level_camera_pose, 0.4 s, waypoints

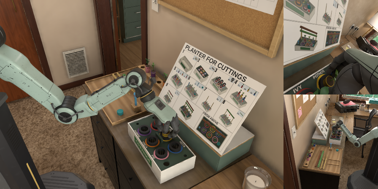R 86 740 727, 4 100 -5, 79 -6 -61, 34, tips 19 30 149, 32 83 150, 8 84 150, -13 50 70. Base. Camera 1604, -1 60 80, 100 2 0
R521685432504600495579494439034t500500500i500500500m500500500r500500500 B500500500

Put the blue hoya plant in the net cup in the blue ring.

R521681432504600495579494439036t500499500i499501500m500501500r500498509
